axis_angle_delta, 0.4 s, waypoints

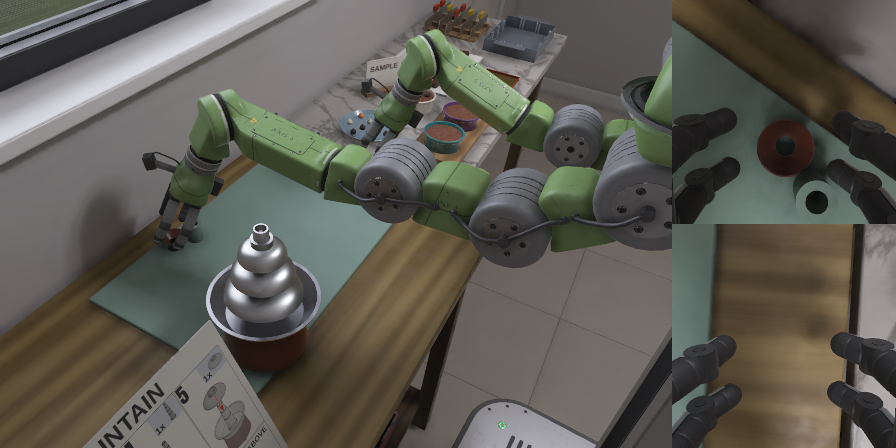R 603 -118 77, 35 5 -94, 15 -99 0, 60, tips 18 -38 147, 18 38 146, -18 38 146, -18 -38 146. L 779 313 61, 35 28 -90, 62 -79 0, 60, tips 18 38 146, 18 -38 147, -18 -38 146, -18 38 147. Base. Camera 106 842 765, 40 -65 -64, -83 -55 5

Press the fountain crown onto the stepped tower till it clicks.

right position: 0.0 0.0 0.0; gripper: 6.0; thumb: 0.0 -0.1 0.0; index: 0.0 0.1 0.0; middle: 0.0 0.1 0.0; ring: 0.0 0.0 0.0
left position: 1.0 0.7 -2.5; rotation: -0.02 0.05 1.00 3.6; gripper: 4.5; thumb: 0.0 -0.8 0.0; index: 0.0 0.8 0.0; middle: 0.0 0.8 0.0; ring: 0.0 -0.8 0.0
base: 0.0 0.0 0.0
